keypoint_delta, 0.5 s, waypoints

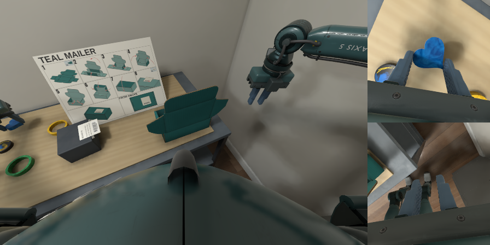R 260 343 369, -1 100 1, 100 1 1, 26. L -707 450 344, -21 95 24, 75 0 66, 50. Base. Head 0 52. Camera 510, 0 79 62, 100 0 0

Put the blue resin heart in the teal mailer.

R500500500500500499500500499 L608434496502504483514503499 B500500500
